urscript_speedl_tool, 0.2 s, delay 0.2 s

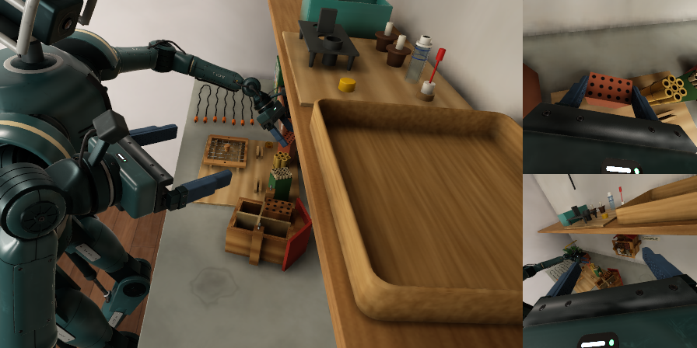R -57 317 457, 71 13 69, 69 7 -72, 110. L 169 711 1173, 67 67 -32, -42 0 -91, 72. Base. Camera 822, 6 60 80, 99 -11 0

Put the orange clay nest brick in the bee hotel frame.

speedl(in_tool([0.000, 0.000, 0.000, 0.00, 0.00, 0.00]), a=5) # right
rq_move(0) # right
speedl(in_tool([0.127, 0.006, -0.118, 0.00, 0.00, 0.00]), a=5) # left
rq_move(110) # left
set_base([0.000, 0.000, 0.00])
